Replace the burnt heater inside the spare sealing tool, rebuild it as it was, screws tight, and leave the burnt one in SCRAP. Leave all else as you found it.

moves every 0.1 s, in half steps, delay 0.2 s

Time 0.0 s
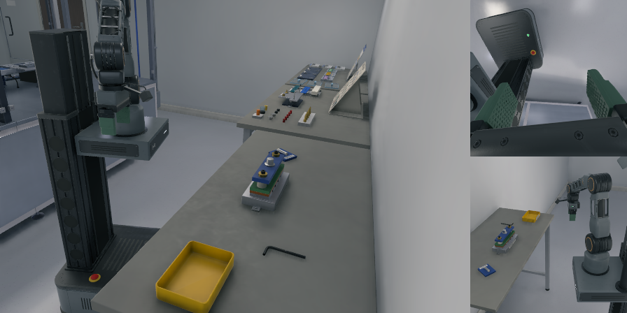C525 R416588471500600501493501400094e399504546

hold
B502500496
B507500486
B513500471
B519499457
R500500500 B525499446
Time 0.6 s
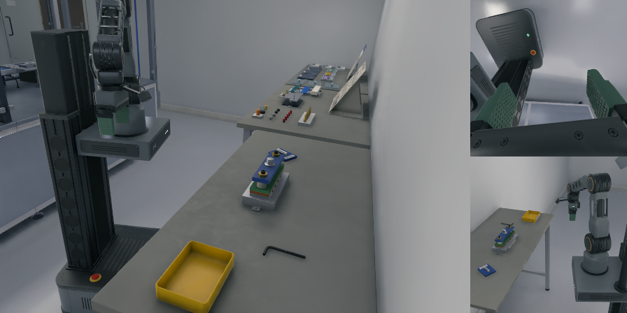C525 R415588469500600501489501401094e401504545

R498500499 B529498438
B532498432
B533498430
B534498429
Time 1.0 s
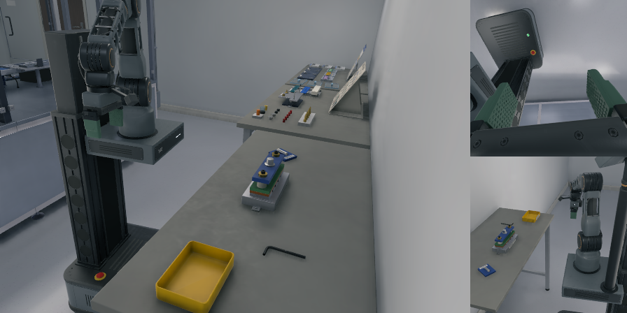C525 R409588462500600501471501404094e410504540

B533498431
B530498437
B526498445
B521499457
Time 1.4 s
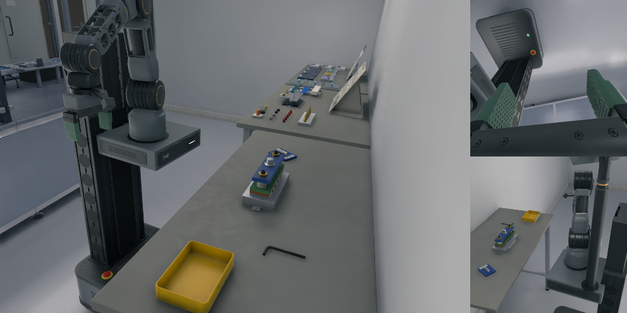C525 R402588456500600501451501413094e419504531

R500500500 B515499469
B509500483
hold
R502500501 B501500499
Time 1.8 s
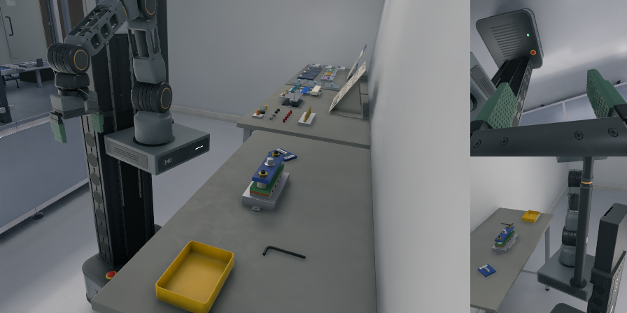C525 R398588453501600501442501418094e422504527

B500500498
B501500495
B503500493
B504500492
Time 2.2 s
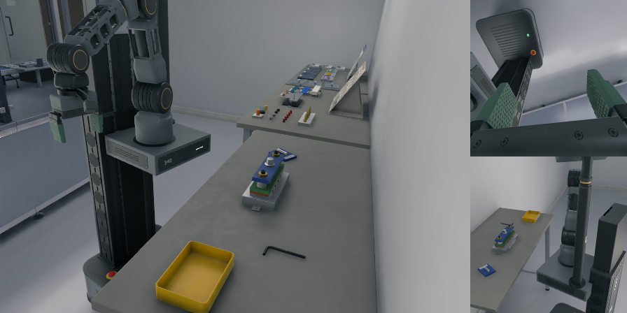C525 R398588453501600501442501419094e423504527

R501500498 B504500491
B504500490
B505500489
B506500488
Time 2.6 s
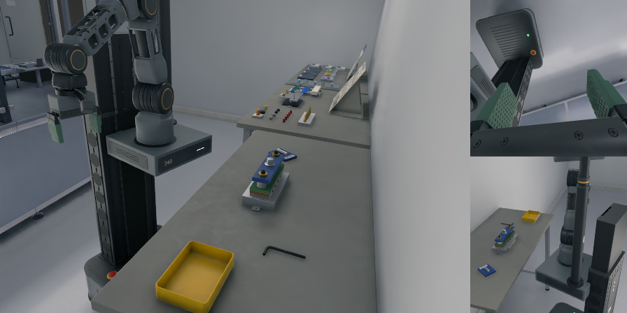C525 R397588453501600501440501420094e424504525

B506500487
B506500486
B507500485
B508500484
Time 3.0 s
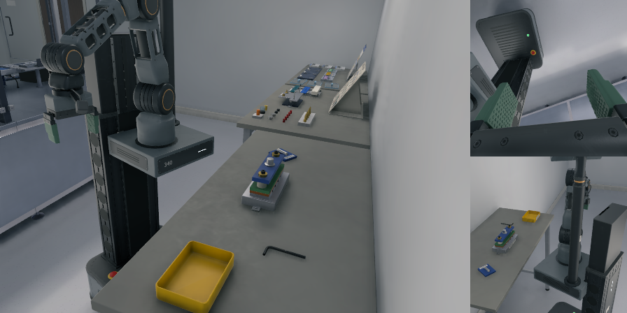C525 R395588452501600501436501423094e425504523

B508499483
B507499484
B508499484
B508499484
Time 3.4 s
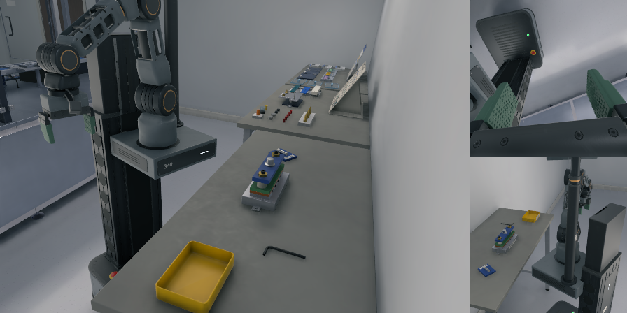C525 R393588451501600501433501426094e426504521

B508499483
B508499483
B508499483
B508499484
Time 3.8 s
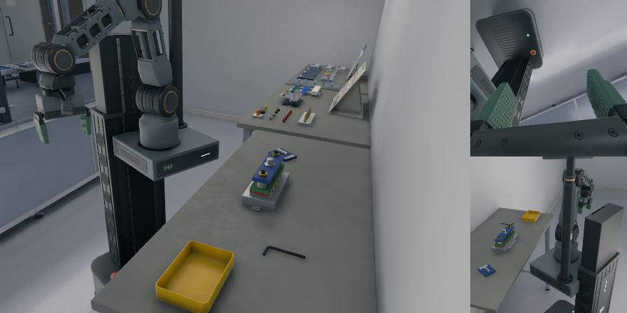C525 R390588450501600501429501430094e427504518

B508499485
B507500485
B507500486
B507500486
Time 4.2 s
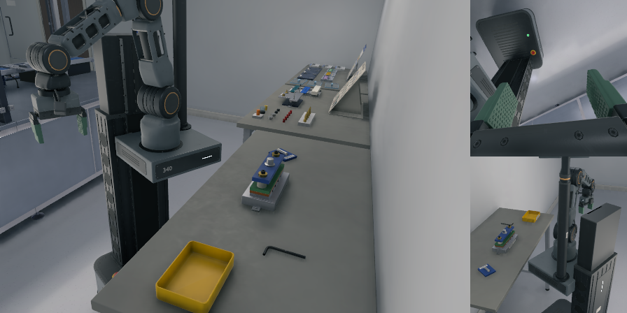C525 R388588449501600501425501434094e428504515

B506500486
B505500487
B505500489
B505500490
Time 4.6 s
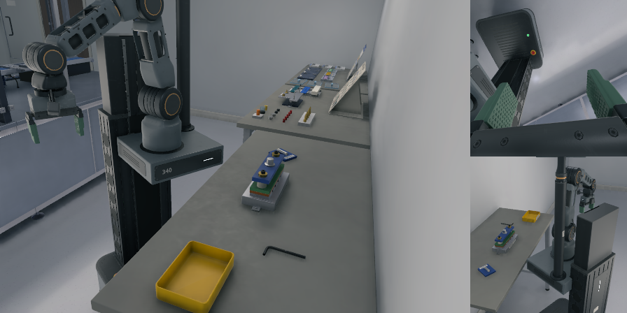C525 R386588449501600500423501437094e429504513

B504500491
B503500493
B503500494
B502500495
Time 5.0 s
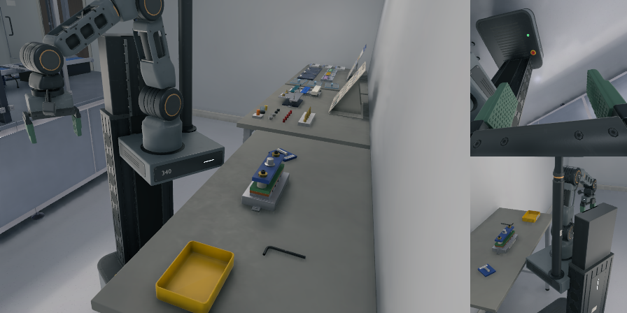C525 R385588449501600500421501439094e430504512

hold
B501500499
hold
hold
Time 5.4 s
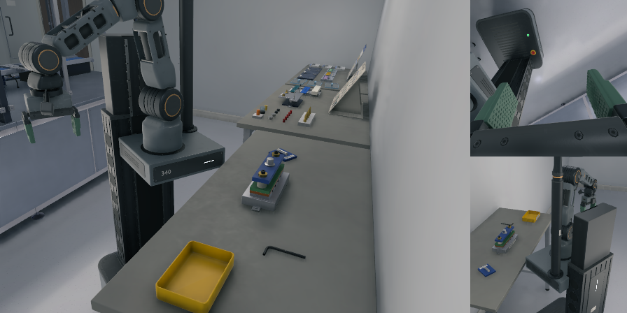C525 R384588449501600500420501440094e430504511

hold
hold
hold
hold
